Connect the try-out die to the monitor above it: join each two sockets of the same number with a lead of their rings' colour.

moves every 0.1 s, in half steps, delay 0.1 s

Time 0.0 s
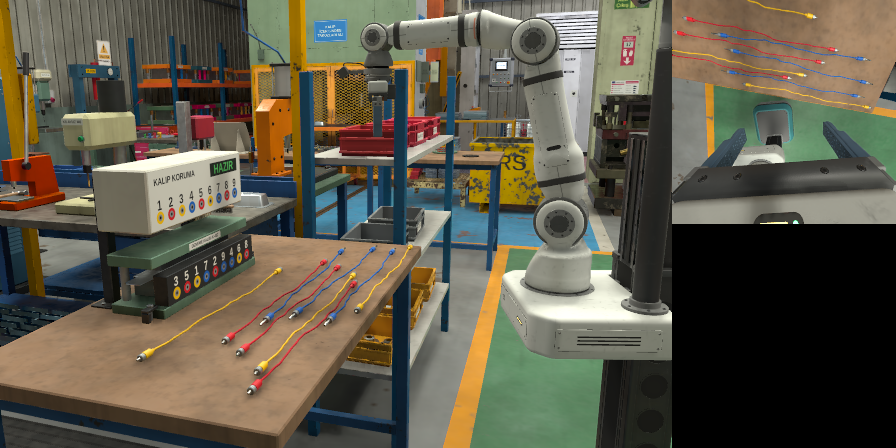C513 R528526631500600500506500600110e612474593

hold
B503500498
B511500492
B521500482
B530499471
B537499463
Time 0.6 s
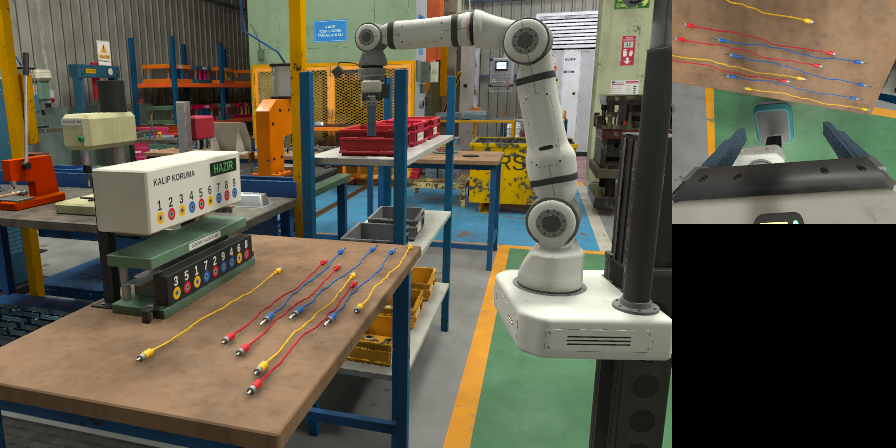C513 R522526634500600501508500600110e607474593

R501500502 B542498456
B544498451
B543497450
B540497454
B534496462
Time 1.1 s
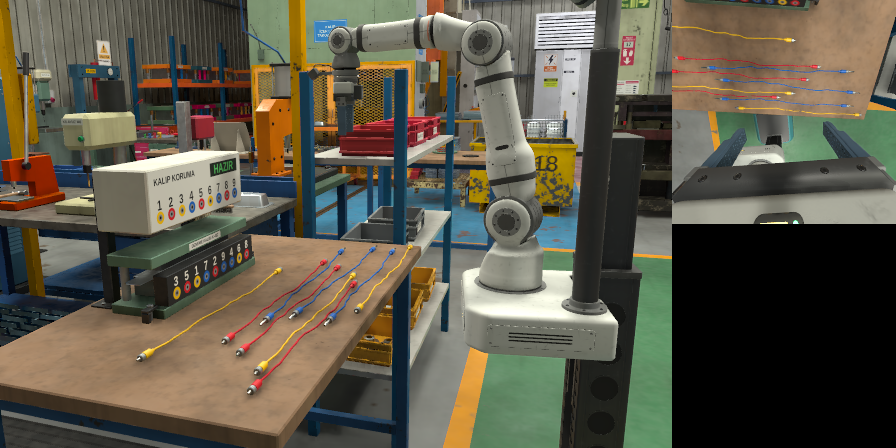C513 R508526648500600500518500598110e587474599

B525495473
B514494486
R502498496
hold
hold
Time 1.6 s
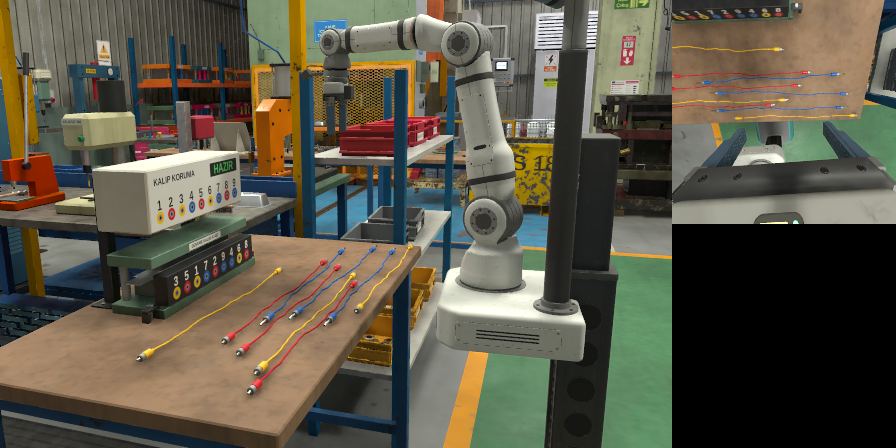C513 R503526659500600500527500596110e577474604

hold
R500500500
hold
hold
hold
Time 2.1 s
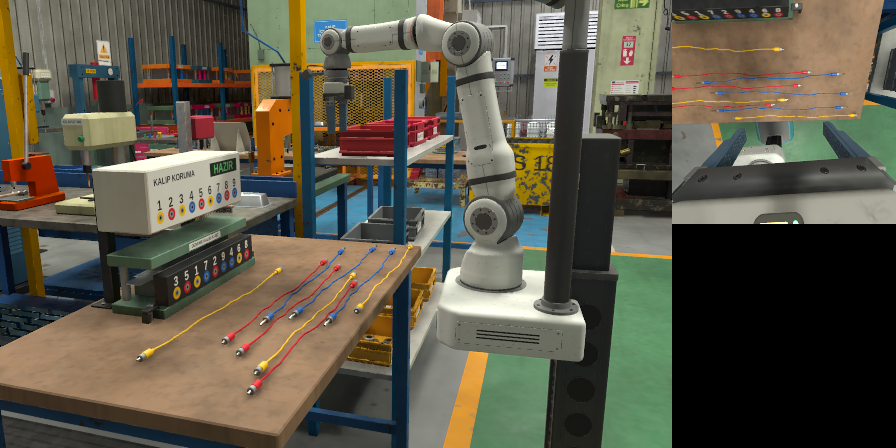C513 R502526659500600500527500596110e577474604

R500502500 B500500500
R500510500e500512500
R500526500e500526500
R500540500e500538500
R500548500e500542500
R500552500e500542500
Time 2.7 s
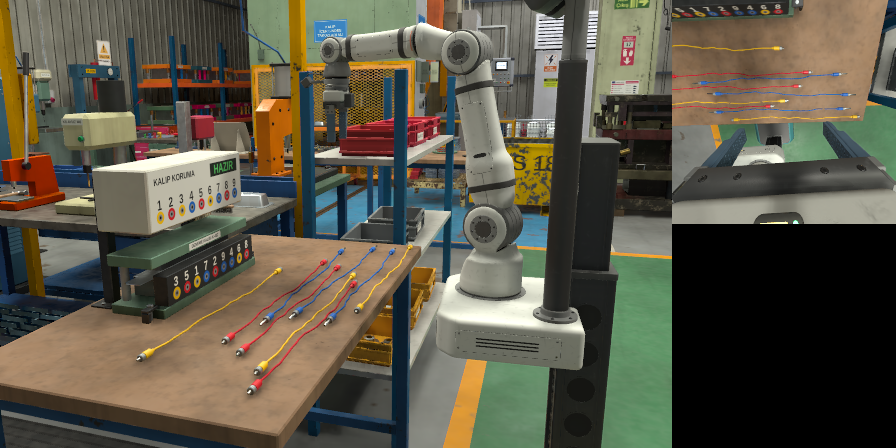C513 R502533659500600500527500596110e577479604

R500546500e500542500
R500540500e500542500
R500540500e500542500
R500540500e500542500
R500540500e500542500
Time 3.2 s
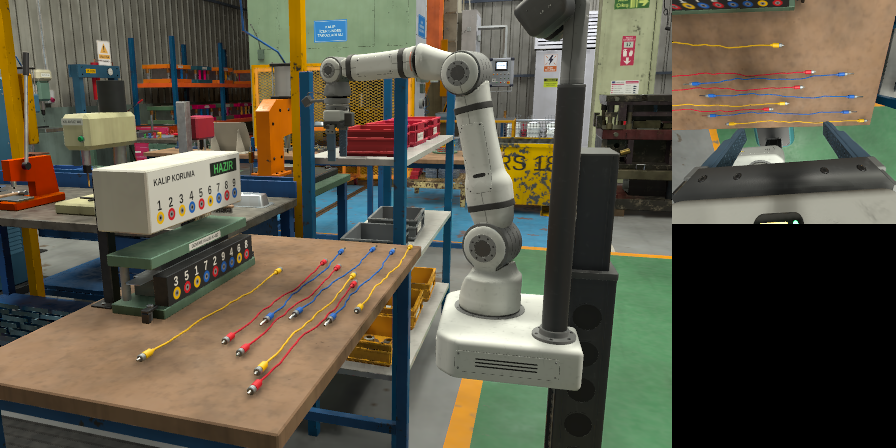C513 R502545659500600500527500596110e577490604

R500540500e500542500
R500540500e500542500
R500532500e500542500
R500518500e500530500
hold
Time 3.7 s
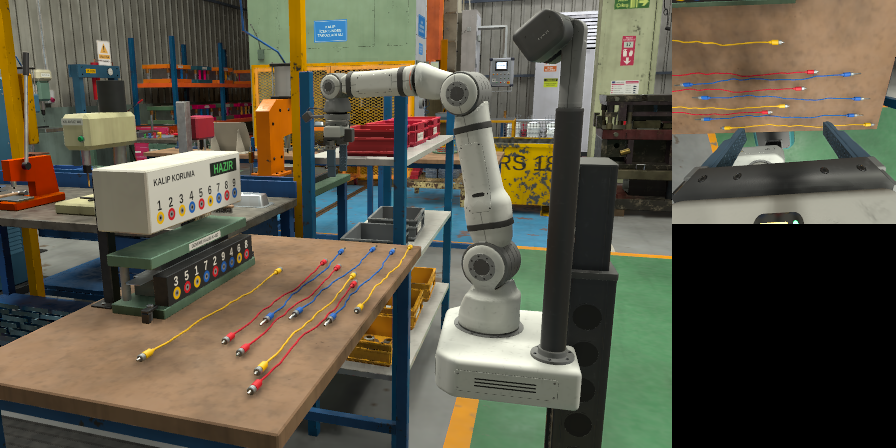C513 R502555659500600500527500596110e577501604

hold
hold
hold
hold
R496508501499506503460
R487516502501514504460
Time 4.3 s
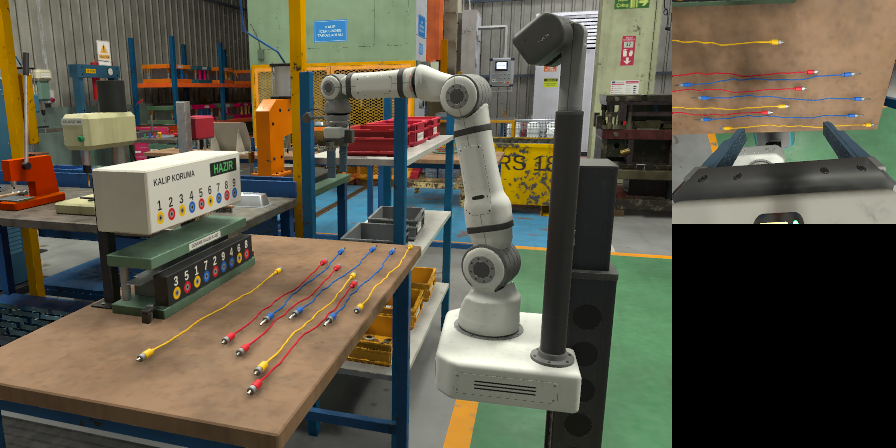C513 R502555659500600500527500596110e577503604

R476526504503522508460
R469536504504528509500
R466540503505532511460
R465542505505534511460
R463542506507534510460
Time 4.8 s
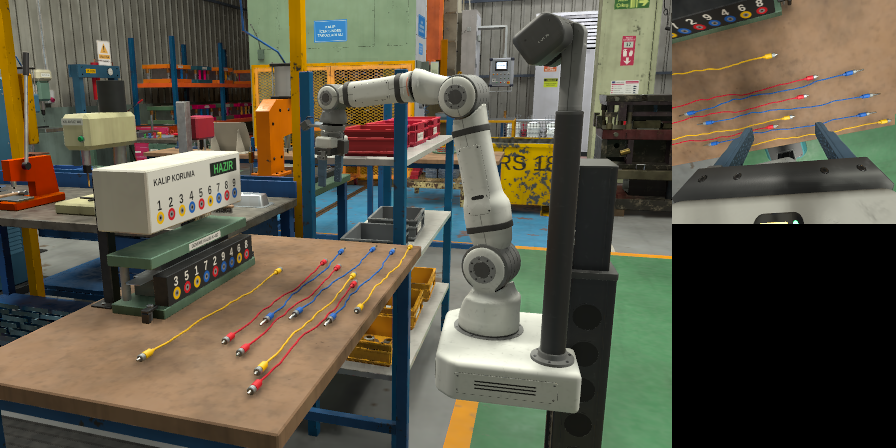C513 R496563660493600504547500588083e575503604

R464542507507534510460
R463540506507534510461
R466540506508534509500
R466542506510534508500
R466542506511536509500
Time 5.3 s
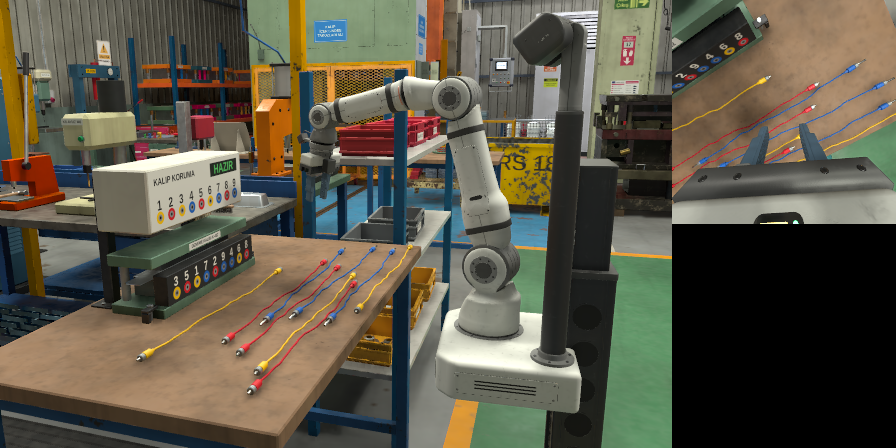C513 R486574662487598513572500569038e571504605

R466542506510536508500
R467542508510534508500
R467540508512534507500
R467540508511534505500
R467542508512534504500
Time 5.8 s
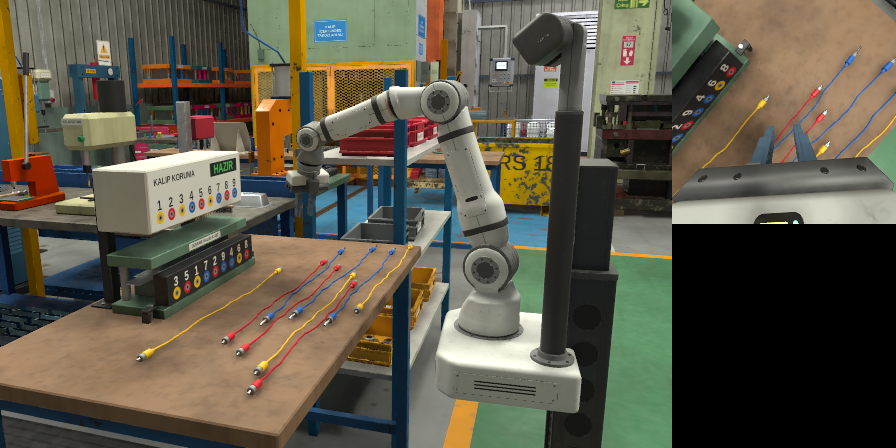C513 R477585664487595527591500542026e564506606

R468542507512534504500
R468540507512534504500
R468540507512536504500
R470542508513536501500
R470540506513534501500
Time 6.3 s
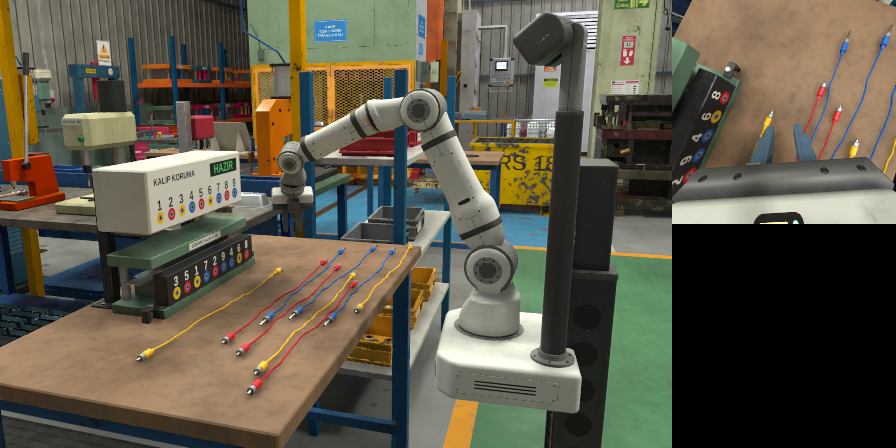C513 R469595665494592539599500515026e551511609

R472540504512534499500
R472540504512534499500
R473540506512532499500
R474536505511530498500
R481526503508524497500
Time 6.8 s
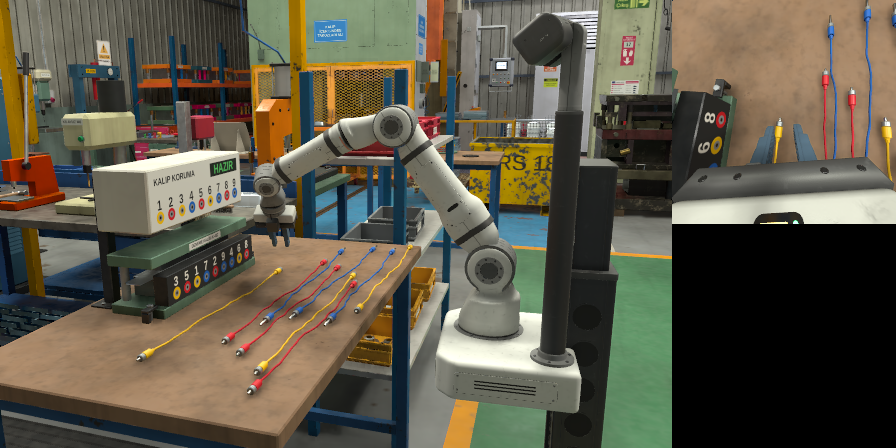C513 R460608667510586549598500480026e536521611

R487518502506514498500
R496508501503506501500
hold
R500500500500500500500
hold
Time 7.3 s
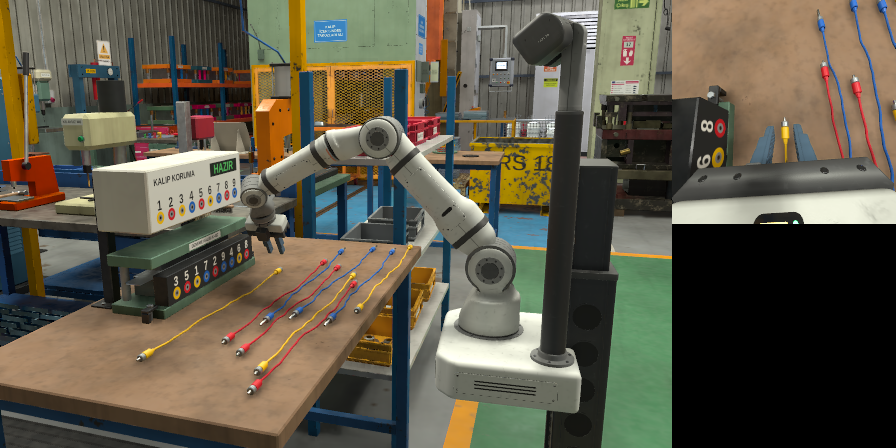C513 R457612668517584551595500468026e529527612

hold
R502514503500502500500
R502528506500504500500
R503544508500504500500
R503550508500504500500
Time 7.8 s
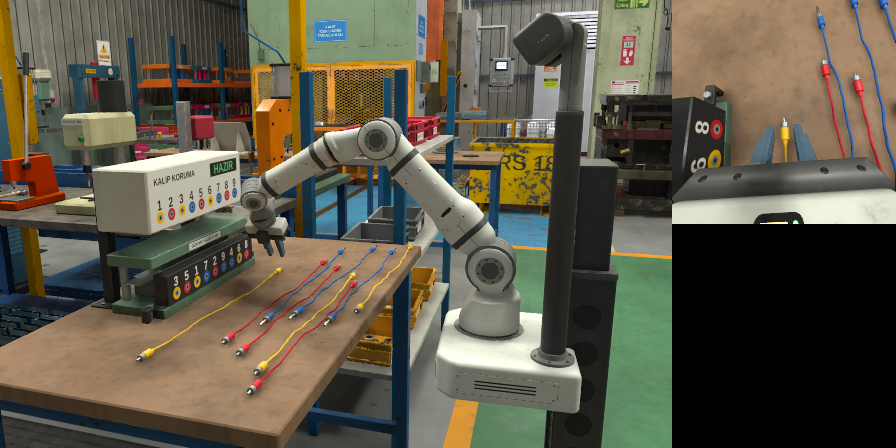C513 R457615668518584551594500466026e527528612

R504546507
R502538503
R501528502
R500522500
R500512500
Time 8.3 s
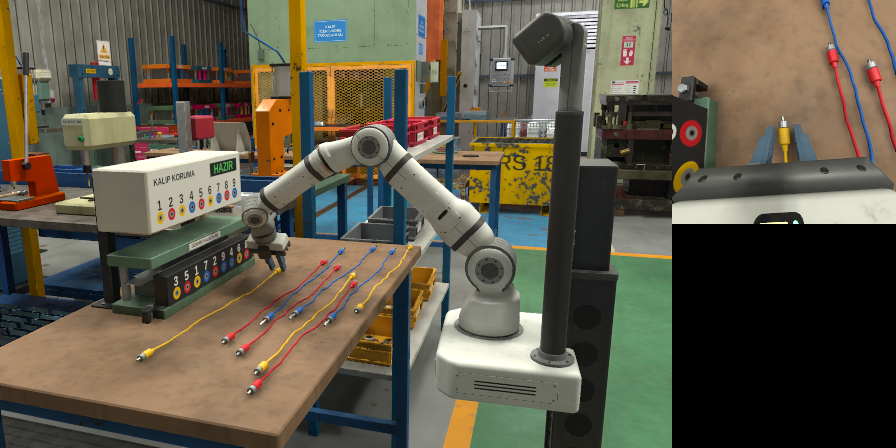C513 R458626670519584551594500465026e524532614

hold
hold
R500502500500500500474
hold
hold
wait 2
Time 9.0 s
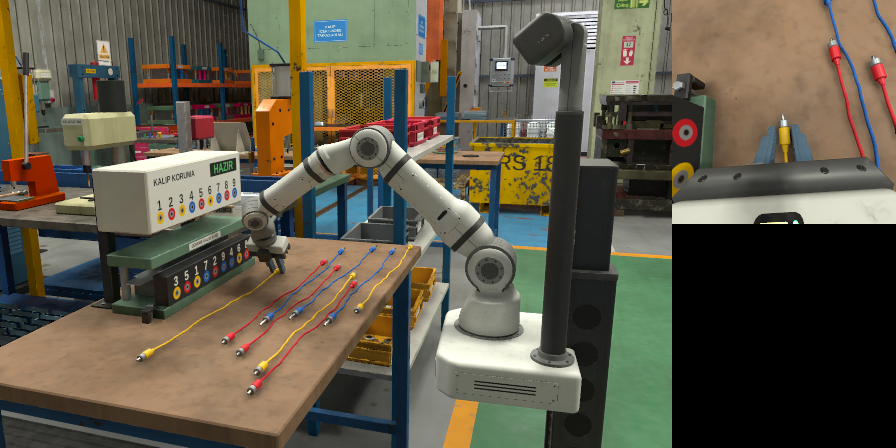C513 R458627670519584551594500465016e523533614

hold
hold
hold
R499482498
R495462496
R491444494500492500500
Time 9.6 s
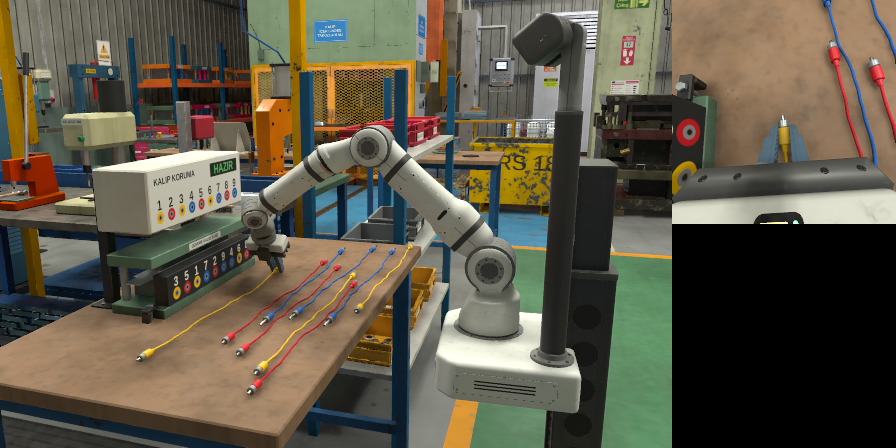C513 R457625669519584551594500465014e523532614

R489442495500484500500
R491458497500474500500
R492478498500466500500
R492488498500464500500
R492490498500464500500
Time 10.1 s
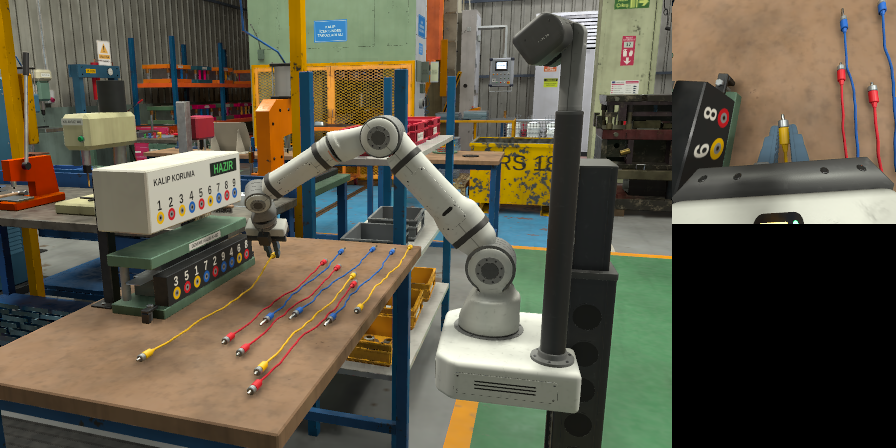C513 R455615668508584554599500485014e529526612

R493490500500462500500
R493490497500462500500
R493490497498464501500
R493490497498464501500
R494490499500464500500
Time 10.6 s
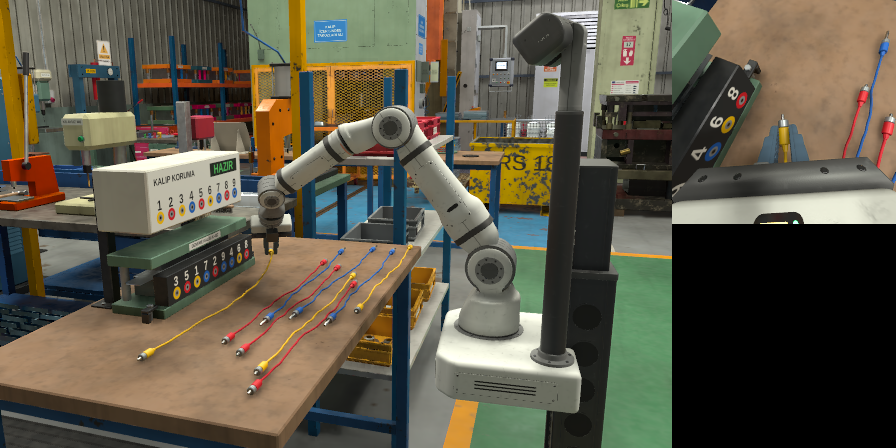C513 R453612668491584554599500516014e536520610

R493488497501464502500
R492490496500464500500
R492490496500464500500
R492492496500464500500
R495492496500462500500
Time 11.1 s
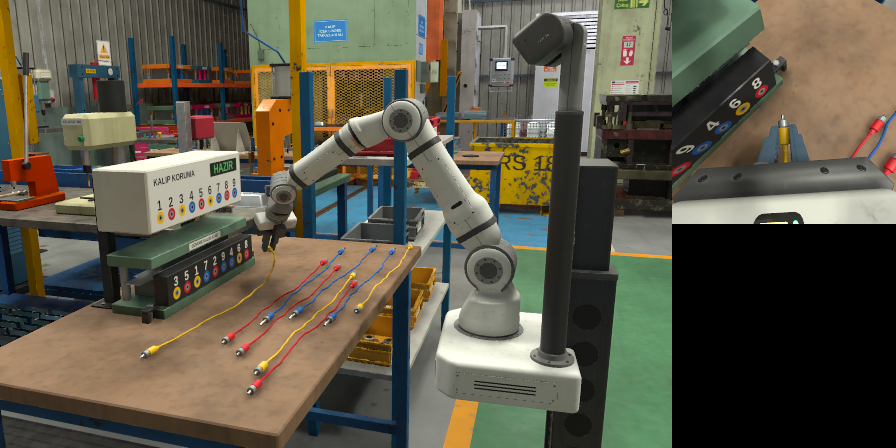C513 R451610667472584547586500551014e543516610

R492494496498462501500
R493496493498464501500
R493498493500464500500
R493500493500462500500
R493504493500462500500
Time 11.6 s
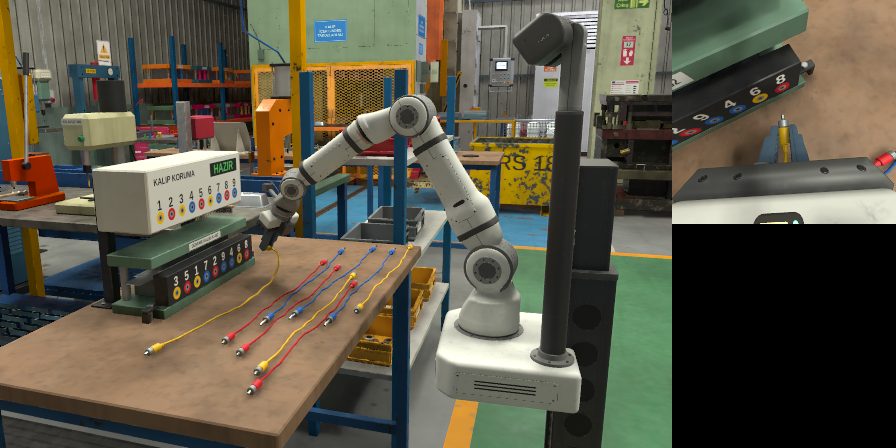C513 R449609665459584536566500575014e547514612

R493506493500464500500
R490508492500464500500
R487512494500464500500
R476526499500474500500
R467536505500486500500
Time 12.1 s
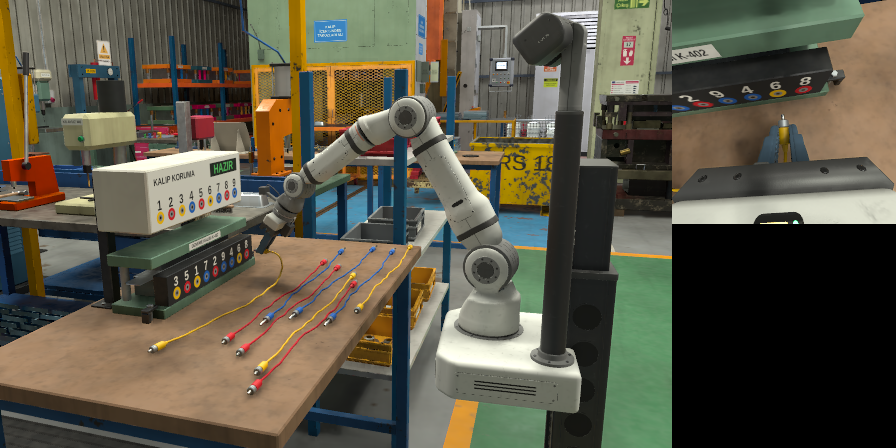C513 R446611664449584519535500594014e547515615

R466532511
R472516509
R483504504
R494500502
hold
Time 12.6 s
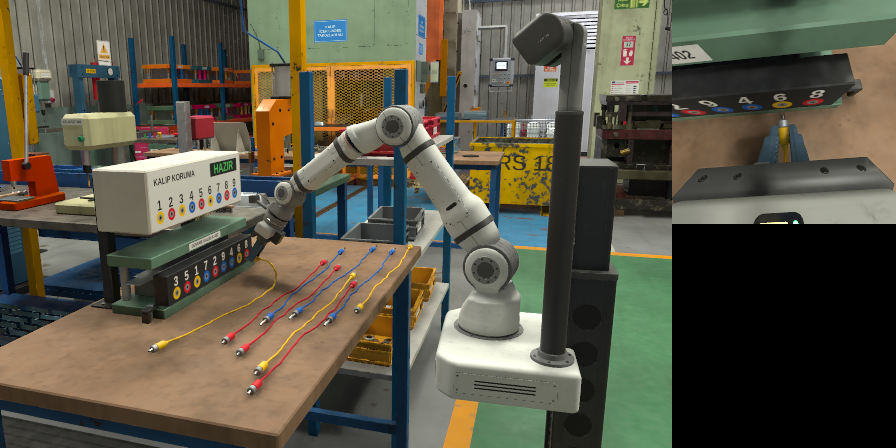C513 R439617665448584517532500595014e540520619

hold
hold
R492500503
R483500507
R480502506
R482500505
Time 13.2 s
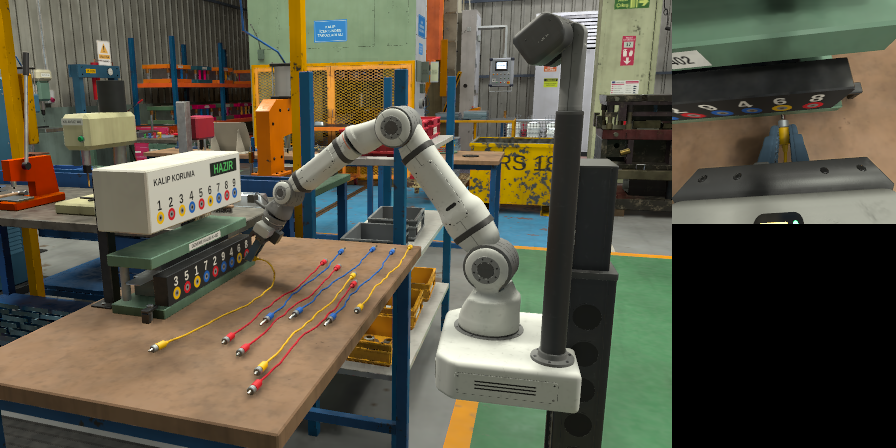C513 R438617666448584517532500595014e539521619

R484498506
R483498507
R478500507
R475500509502500503500
hold
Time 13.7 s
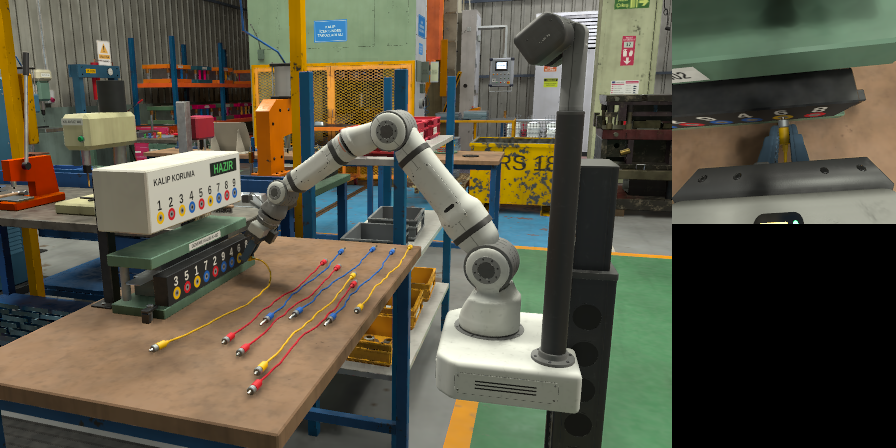C513 R434617667450585516532501595014e536524620

hold
R491500504
R498500501
R503498501
R504498499
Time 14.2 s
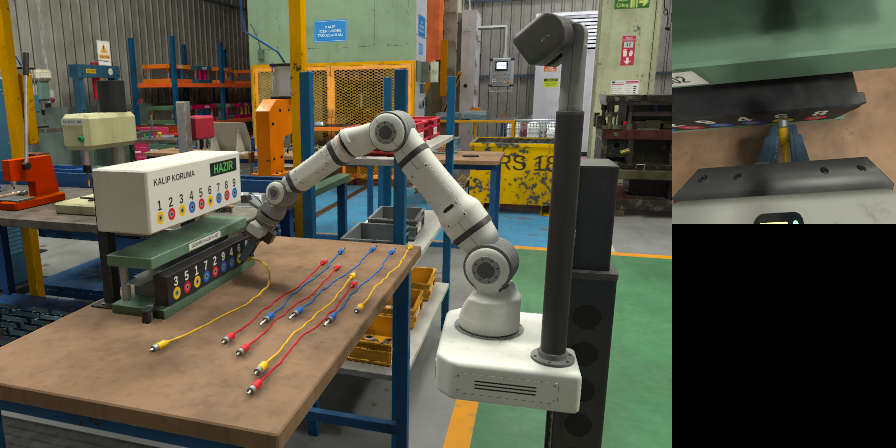C513 R433617667449584517532500595014e536524620

R506498498
hold
hold
R506498498499500498512
hold
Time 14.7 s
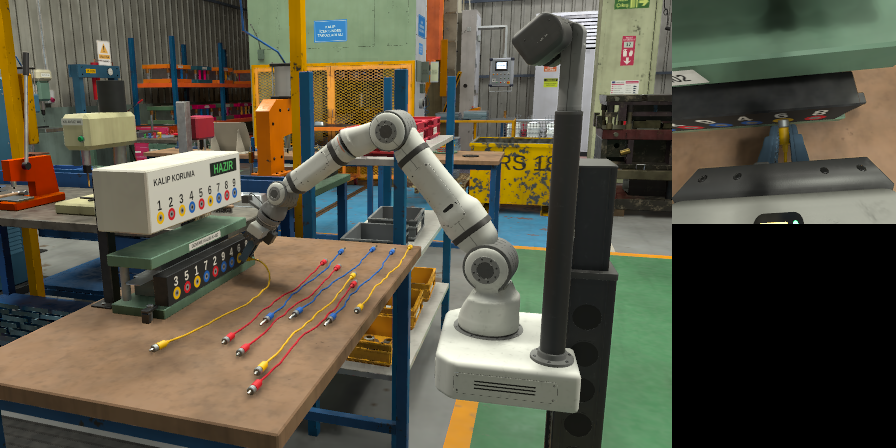C513 R433617667448584517532500595014e536523620

hold
hold
R506492498
R518476495
R529458483501498502500
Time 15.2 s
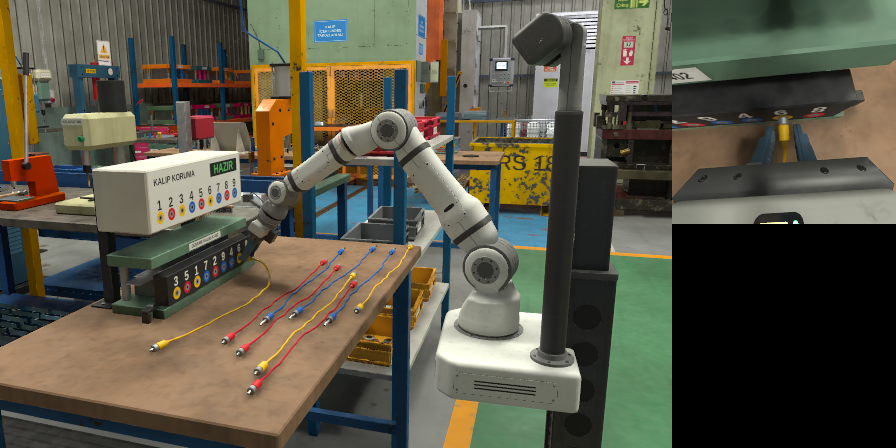C513 R434616667449584517532500595026e537523620

R537446468500494500500
R529452447500484500500
R514472421500470500500
R502490402500462500500
R497496398500462500500
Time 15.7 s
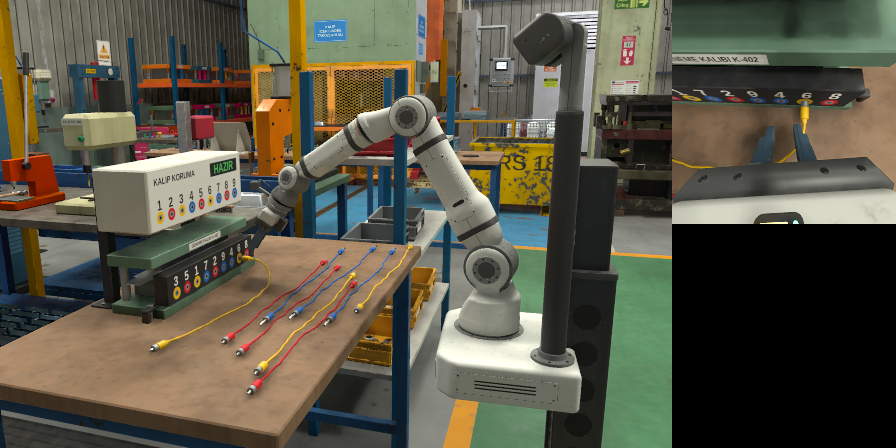C513 R441606653446584509516500599026e547515613

R499496397500462500500
R499494397500460500500
R499496397499460498500
R497498398499460498500
R500502399500462500500
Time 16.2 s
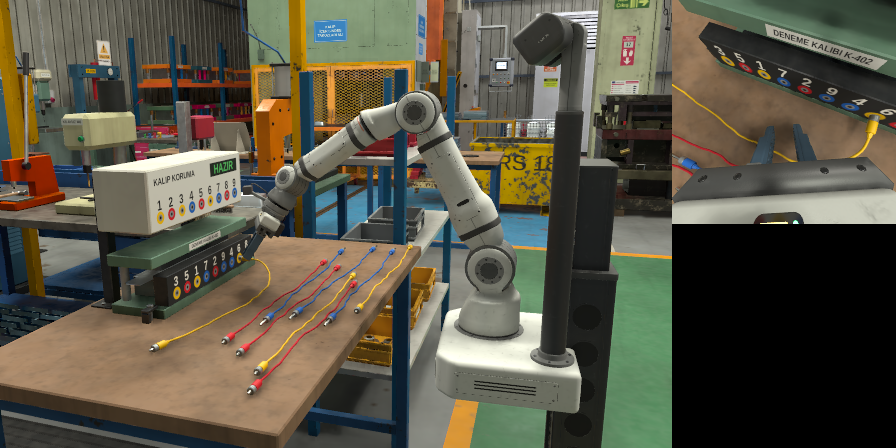C513 R441605625447584490480500598026e550512606

R501504398498462501500
R503506400498460501500
R501508401500460500500
R501510401499462498500
R500510399499462498500
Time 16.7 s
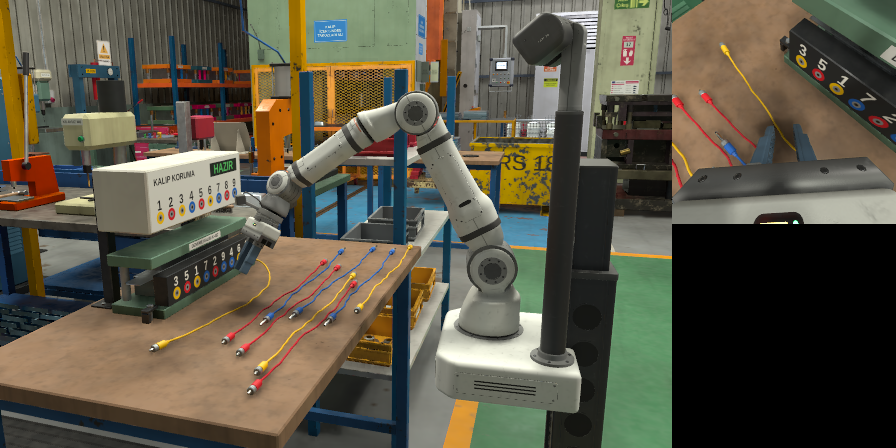C513 R441606598454584471447499585026e548512601

R501512401498460501500
R503512400498460501500
R504512401500462500500
R504512401500462500500
R503512404500462500500
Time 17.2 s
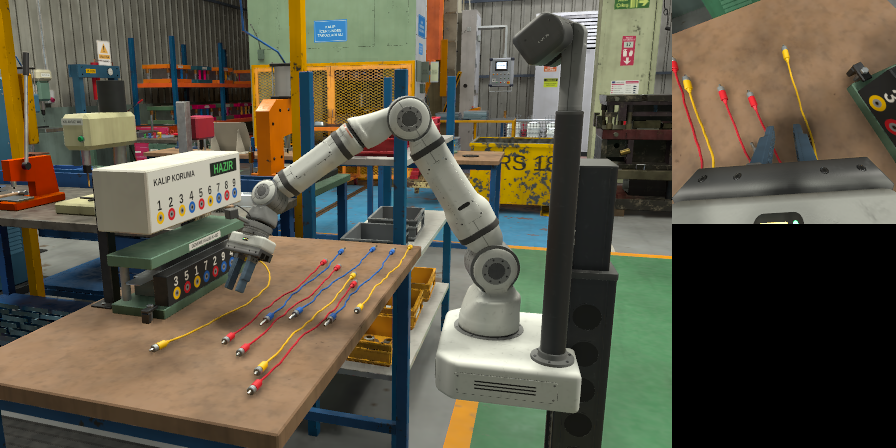C513 R441610571467584457420500560026e542515594

R504510408497462499500
R504508423497468499500
R502506446500478500500
R500502468500488500500
R500500486
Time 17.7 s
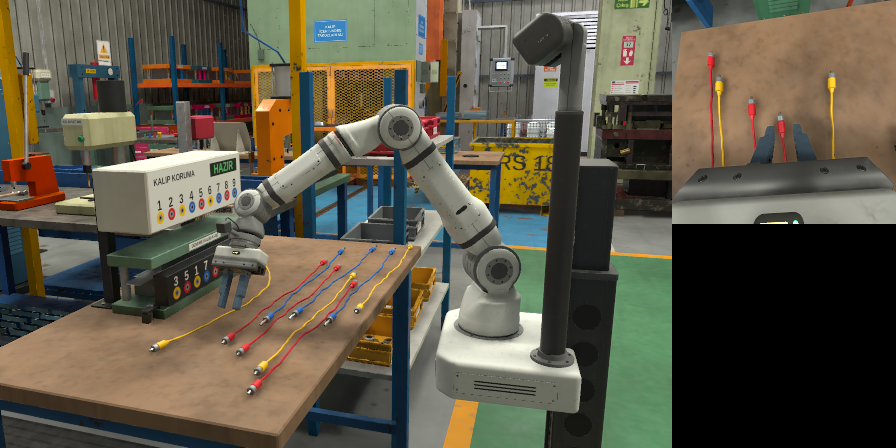C513 R442612552480584450407500537026e535519587

hold
R500500500
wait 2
R501512497500498500500
R502528492
R501542487500496500500
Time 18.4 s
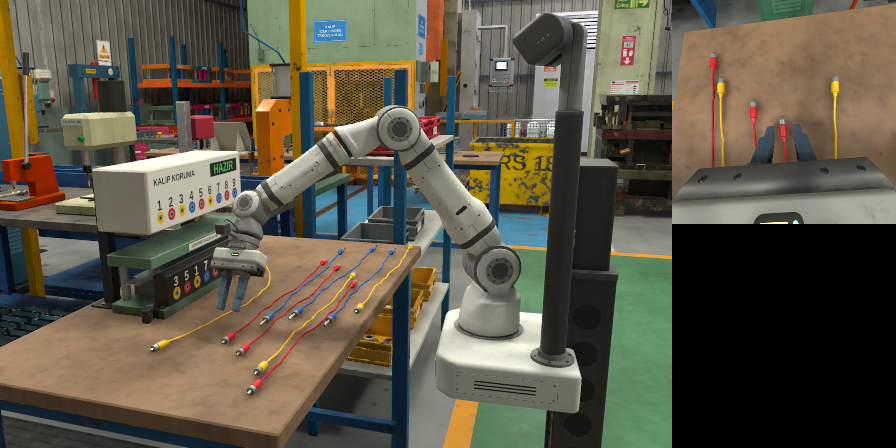C513 R442612550481584449406500535026e534520587

R501548487
R499546491500498500500
R501536494
R502528499
R500520500
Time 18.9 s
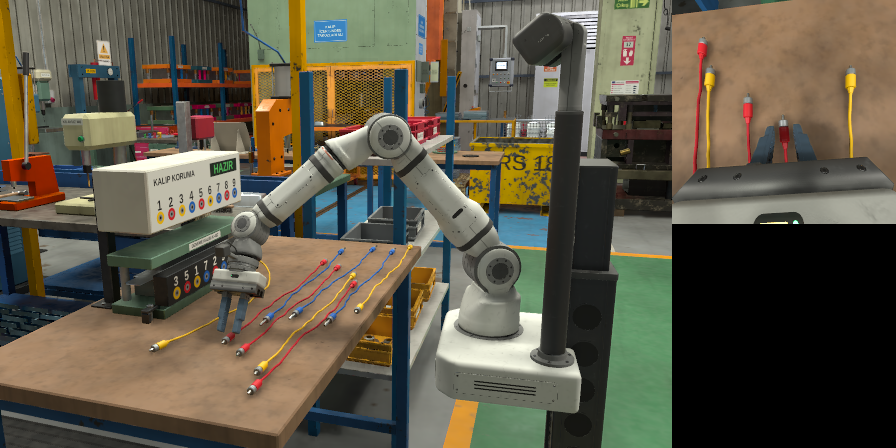C513 R442625547483584448405501532026e529524585

R500512500
hold
hold
R500500500500500500474
hold
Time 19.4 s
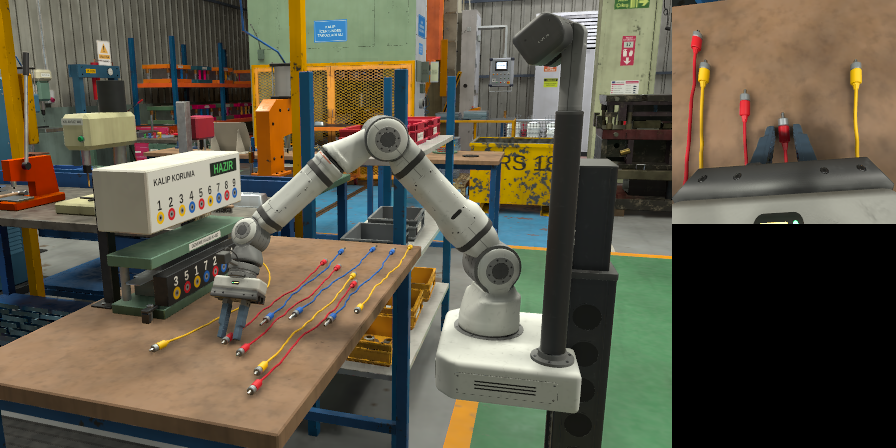C513 R442627547483584448405500532026e528525585

hold
hold
hold
hold
R499480503
R498458508
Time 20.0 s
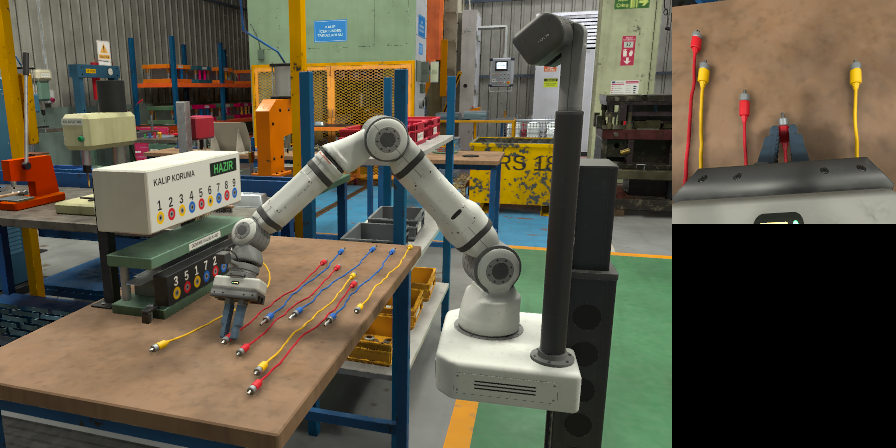C513 R442627547483584448405500532014e528525585

R493442519500508500500
R487440528500518500500
R485456534500528500500
R484476537501536502500
R485486539500540500500
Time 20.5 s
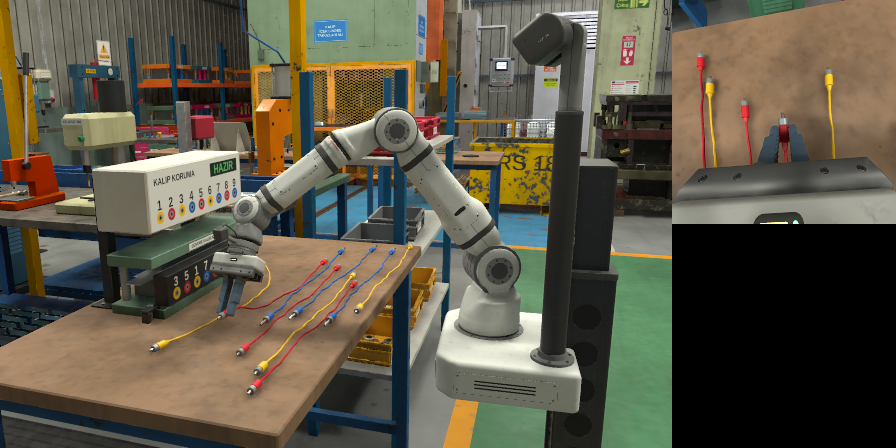C513 R439615553477584451410500544014e534520587

R485486539500540500500
R483486540500538500500
R483488540500538500500
R485490542500538500500
R485488542501538502500
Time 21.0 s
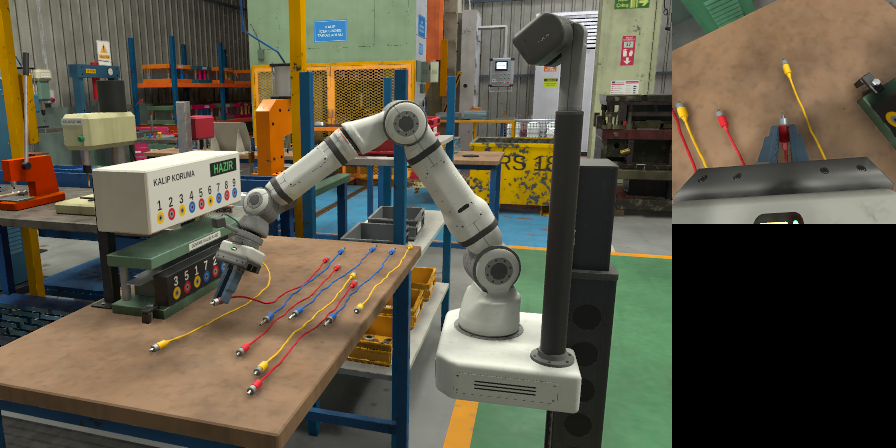C513 R435612563461584462431501573014e539517589

R486490541503540501500
R486494541502540499500
R485496542500538500500
R485496542500538500500
R487498542500538500500
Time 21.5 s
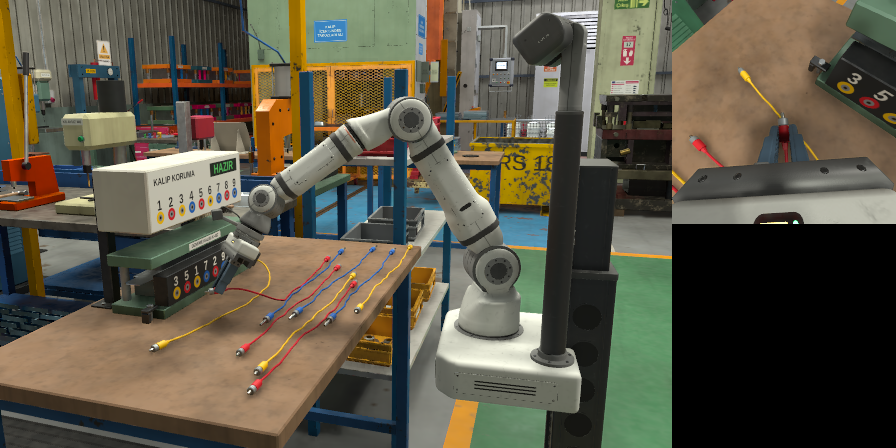C513 R431609575450584479462500592014e542515590

R487500542500540500500
R486502543500540500500
R486502543500540500500
R488504544500540500500
R488506544500538500500
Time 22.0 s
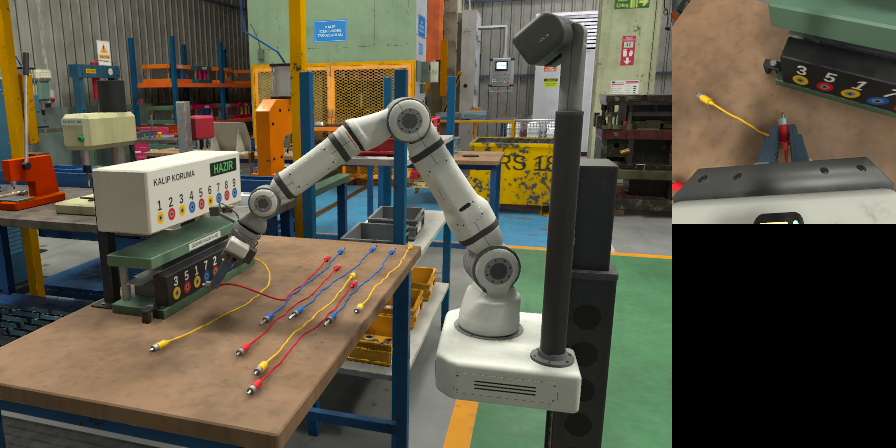C513 R427610586446584498497500600014e541516590

R488506544500538500500
R486508543500538500500
R476522536500528500500
R466538528502516499500
R465534519
